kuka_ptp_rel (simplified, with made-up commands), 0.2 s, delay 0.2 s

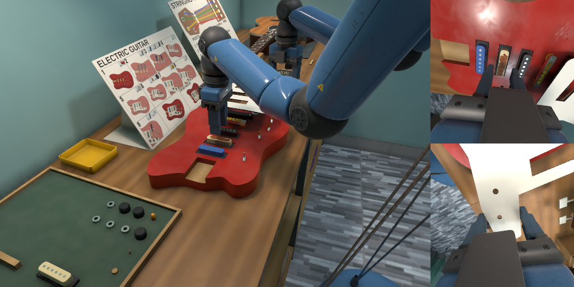R joints -2 19 89 0 -108 -98, 547 -196 125, 0 0 -100, 98 18 0, 69. L joints -11 18 88 0 -105 33, 533 124 105, 0 0 -100, 37 -93 0, 36. Torso joints 771. Base. Camera 8 630 529, 61 -57 -55, -70 -71 -4

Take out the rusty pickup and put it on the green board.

R: GRIP(59.2)
L: PTP_REL {A1 0.04, A2 -0.27, A3 -2.64, A4 0.02, A5 2.92, A6 -0.04}
